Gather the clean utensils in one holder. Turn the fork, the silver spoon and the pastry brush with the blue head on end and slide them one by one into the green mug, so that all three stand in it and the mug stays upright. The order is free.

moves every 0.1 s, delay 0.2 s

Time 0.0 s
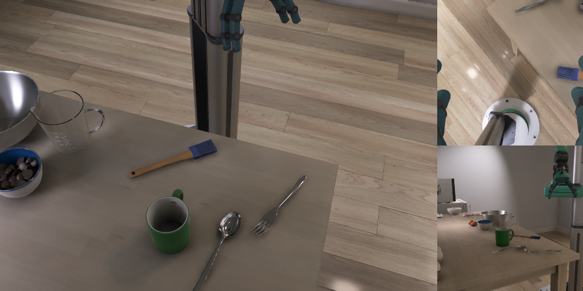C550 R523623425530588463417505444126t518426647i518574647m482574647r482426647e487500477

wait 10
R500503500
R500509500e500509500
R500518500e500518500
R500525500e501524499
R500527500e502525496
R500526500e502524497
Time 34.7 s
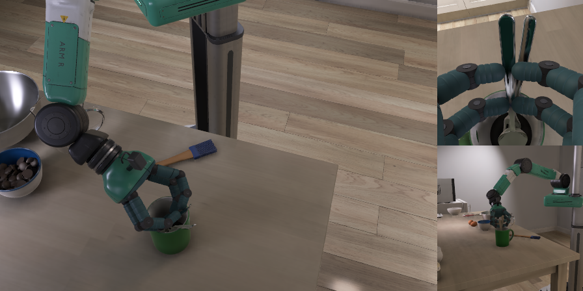C550 R484659341575554461451504413005t518489630i518509631m482509631r482491630e447577423

Rt500495500i500505500m500505500r500495500
Rt500490501i500513500m500513500r500487500
Rt500489502i500513500m500514500r500486500
hold
Rt500497501
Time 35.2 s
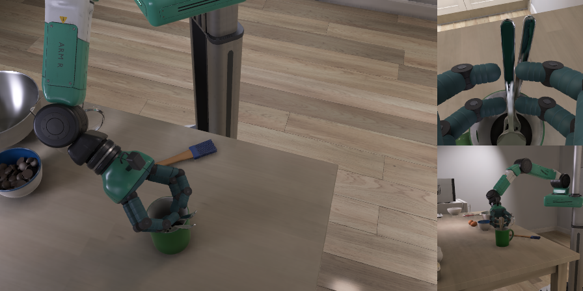C550 R484659341575553461451504413011t518485629i518513631m482512631r482488630e447577423

Rt500499500
hold
hold
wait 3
R497497503498502502500t500493501i500507500m500507500r500493501
R494493507496504504500t500493501
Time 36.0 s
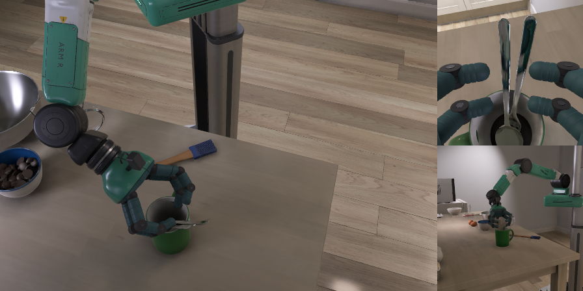C550 R484659341575553461451504413032t518475631i518524631m482524631r482475630e447577423

R492491517494505508500t500495500
R491493526493506513500t500498499r500498500
R493496536492505520500
R495500542492502526500
R498505544495498529500
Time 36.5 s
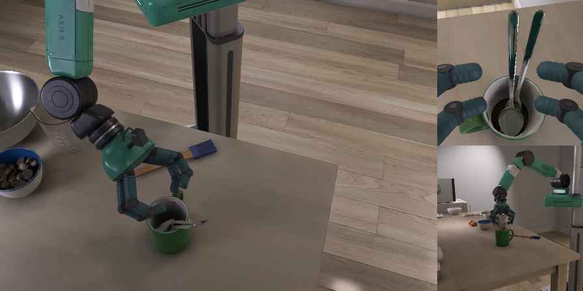C550 R480656348564558450445489417046t518469631i518531631m482531631r482469631e448565427

R500509543498495531500
R502512542500491531500
R503514540502488530500
R504515536505486528500
R505515532507486525500
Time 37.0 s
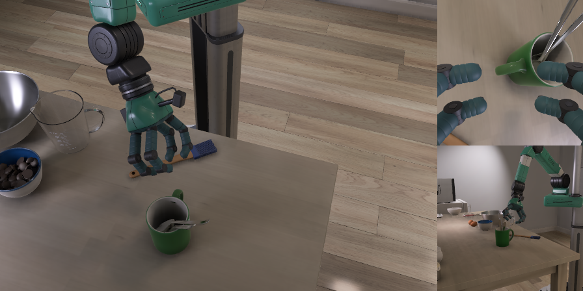C550 R478660370532579448465459416046t518468631i518531631m482531631r482469631e459545437

R506517530509484523500
R506520531512482523500
R506522529513482520500
R506523525513483516500
R506523521514485512500
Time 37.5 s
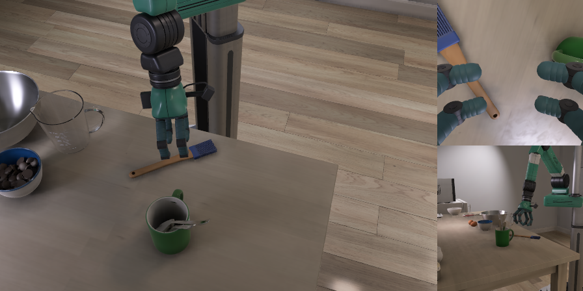C550 R480670387506594467508466406046t518468631i518531631m482531631r482469631e471542440

R505524517515486509500
R506527516516485507500
R505525511514487505500
R503518505510492502500
R501510502505496501500
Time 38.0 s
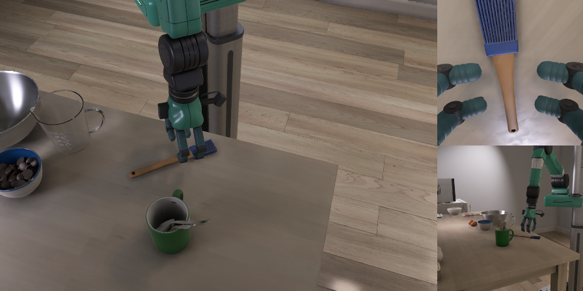C550 R482682397494599491537493407046t518468631i518531631m482531631r482469631e479550435

hold
hold
hold
R499501499
R499503499
R500504499501500499500
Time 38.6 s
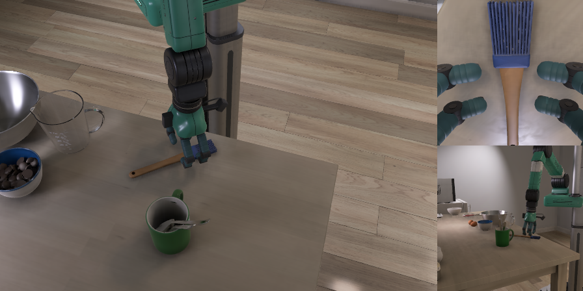C550 R483686398493600497542500409046t518468631i518531631m482531631r482469631e481555432

R500505499
R500506499
R500506499
R500505499
R500505500
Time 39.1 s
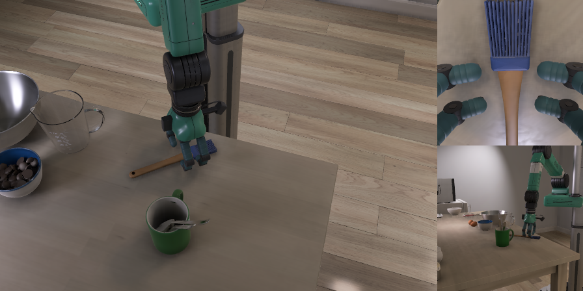C550 R483688398494600498542501409046t518468631i518531631m482531631r482469631e480557431

R500506500
R500506500
R500505500
R500500500
hold
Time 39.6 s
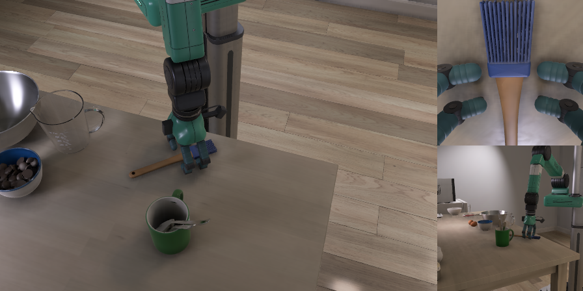C550 R483691398494600498542501409046t518468631i518531631m482531631r482469631e480559430

hold
Ri500501500
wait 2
Rt500504500i500495500m500495500r500505500
hold
Ri500495500m500495500r500505500
Rt500505500i500495500m500495500r500505500
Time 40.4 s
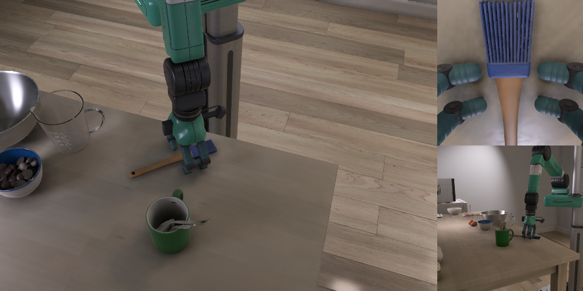C550 R483691398494600498542500409045t518469631i518531631m482530631r482470631e480559430

Ri500495500m500495500r500505500
Ri500495500m500495500r500505500
Rt500498500i500501500m500495500r500505500
Ri500501500m500495500r500505500
Rm500495500r500505500
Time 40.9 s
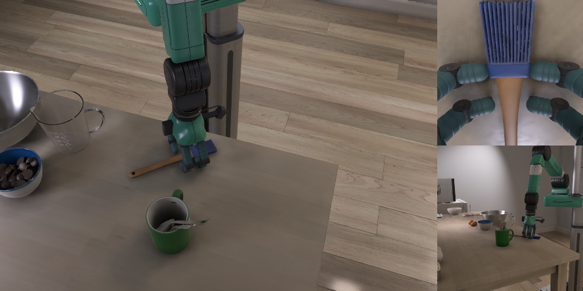C550 R483691398494600498542500409033t518475631i518524631m482522631r482478631e480559430

Rm500495500r500505500
Rm500495500r500505500
Rt500502500i500499500m500499500r500501500
Rt500506499i500496499m500497498r500504498
Rt500507498i500494497m500495496r500506496
Ri500494497m500494497
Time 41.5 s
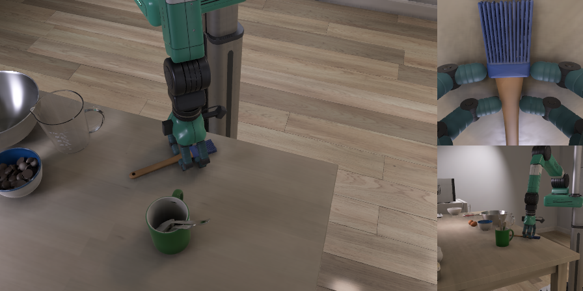C550 R483691398494600498542500409036t518473631i518525631m482516631r482484632e480559430

Ri500493497m500493497r500507497
Rt500505498i500492497m500492496r500507496
Rm500491496r500508496
Ri500491497
hold
R499497500499502499500
R499491499499505498500
R499482495499509496500
R499473490498514494500
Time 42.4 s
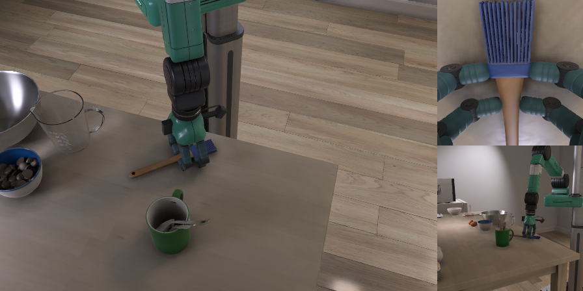C550 R482690398495600497540500408031t518476631i518523630m482516630r482484631e480559430

R498465483496520491500
R497460477495524488500
R497458472494526485500
R497459469494527483500
R497460467493526482500
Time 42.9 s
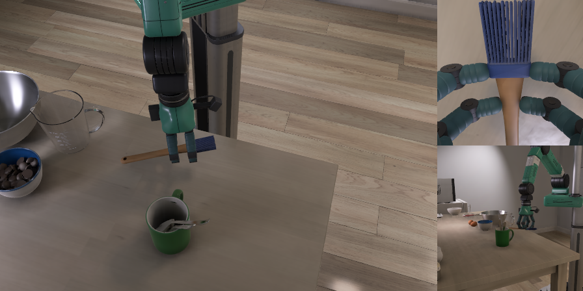C550 R482676391506600492514491401031t518476631i518523630m482516630r482484631e474549435

R498462465493525481500
R498463463493524480500
R498465461492523479500
R499466460491522479500
R500467458491521479500
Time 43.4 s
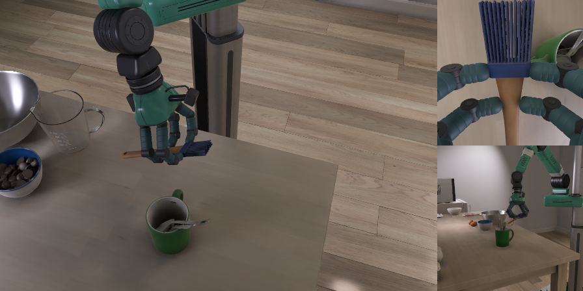C550 R481654371531590471461484409031t518476631i518523630m482516630r482484631e463541440

R500469456491520479500
R500472453490519479500
R501475454489517481500
R503481457490515483500
R504488465492512487500
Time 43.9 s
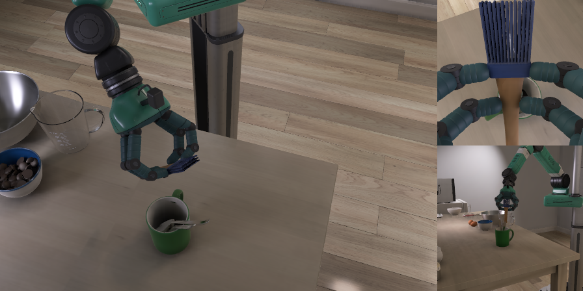C550 R482637348546569444427493432031t518476631i518523630m482516630r482484631e458542439

R504496475494508491500
R503500485496505494500
R502502493
hold
hold
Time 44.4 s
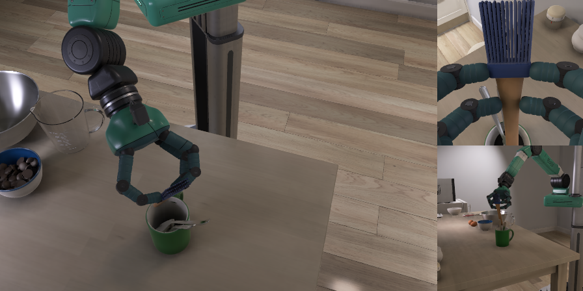C550 R483633334547555430417500444031t518476631i518523630m482516630r482484631e458549435

hold
R500505501t500506497i500492497
R500511501499500499500
R500519502499499499500
R499525502499499499500
R498529502
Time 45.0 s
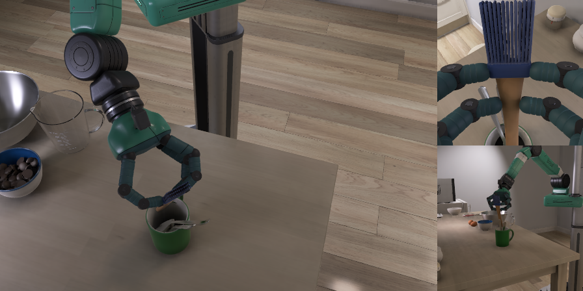C550 R484636334547553429417500445031t518477630i518523630m482516630r482484631e458550433

R498530502
R498527502
R498524502
R498520502
R499516501
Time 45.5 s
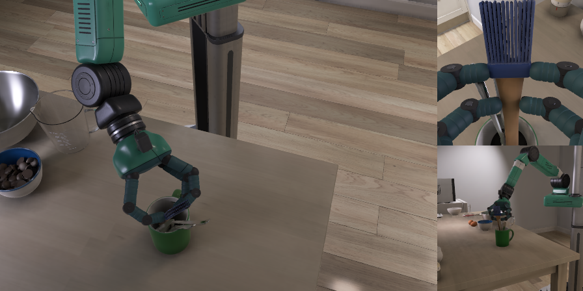C550 R483650335548552429417501444031t518477630i518523630m482516631r482484631e457559429

R500511500
R500507500
hold
hold
hold
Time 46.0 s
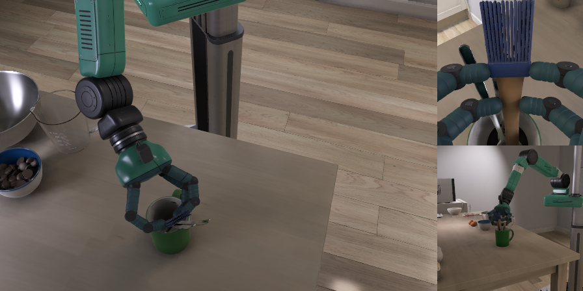C550 R482656335548552430417500444031t518477630i518524631m482516630r482484630e456564426

Rt500503498i500495498m500496498r500504498
R500500500t500500501i500499500m500499500r500501500
Rt500498500i500502500m500502500r500498500
Rt500496500i500504500m500504500r500496500
Rt500491501i500510503m500515500r500485500
Rt500492500i500510503m500515500r500485500
Rt500496500i500503499m500510500r500489500
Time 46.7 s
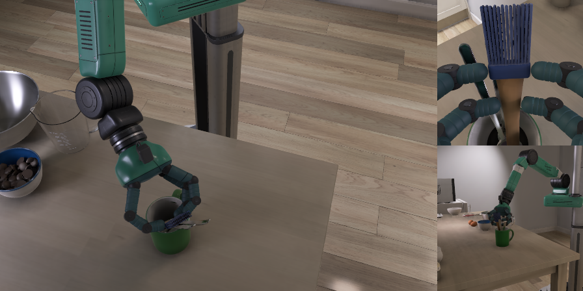C550 R482656335548552430417500444036t518474631i518526631m482518630r482483630e456564426

Rr500496500
Rt500502500
R500500501
R498498503
R496494506
R493489510
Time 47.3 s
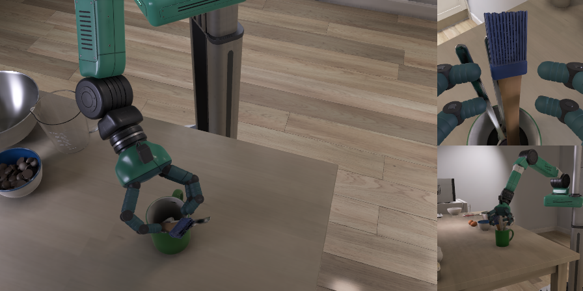C550 R482656335548552429417501444047t518468631i518531631m482531631r482469631e456564426

R490483515
R486476519502500502500
R484468524503500503500
R483462525504500503500
R484461524504500503500
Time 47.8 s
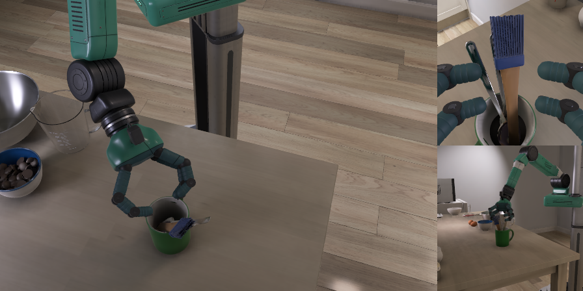C550 R478650342548553430417500444046t518469631i518531631m482531631r482469631e454556431

R488467519503500503500
R491475513502500502500
R495485508
hold
R500499500
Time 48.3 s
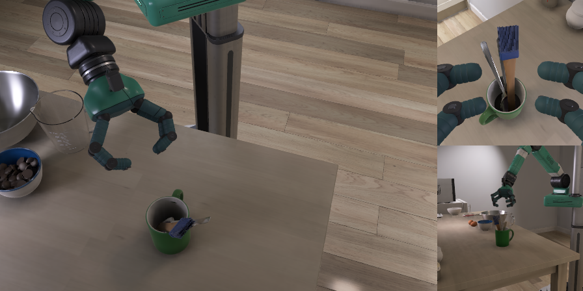C550 R471633352544559432417499444046t518469631i518531631m482531631r482469631e451539443

hold
hold
R500500500
hold
hold
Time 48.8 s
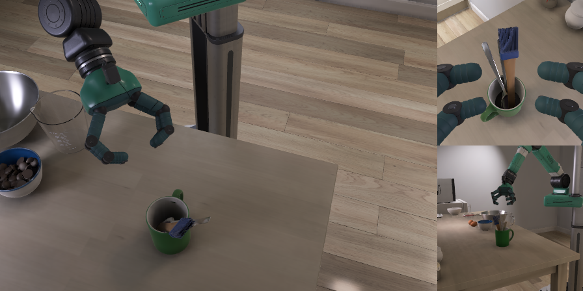C550 R470631353545559433417499444046t518469631i518531631m482531631r482469631e451537445

hold
hold
hold
hold
hold
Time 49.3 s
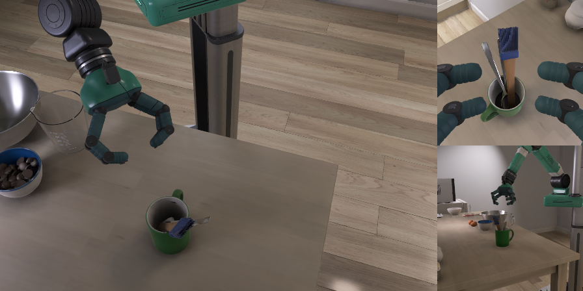C550 R470631353545559433417499444046t518469631i518531631m482531631r482469631e451537445

done
